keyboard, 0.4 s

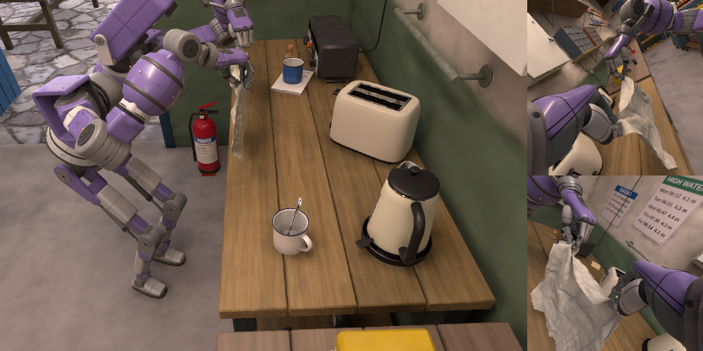R -72 508 966, 25 95 19, 76 -31 57, 0, tips 15 44 123, 21 55 125, 4 53 124, -12 50 122. L -77 515 1168, 9 97 -24, -36 26 90, 0, tips 16 -40 122, 17 -54 123, 7 -45 63, -10 -43 56. Camera 1691, -1 66 75, 100 2 0

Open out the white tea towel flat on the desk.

-
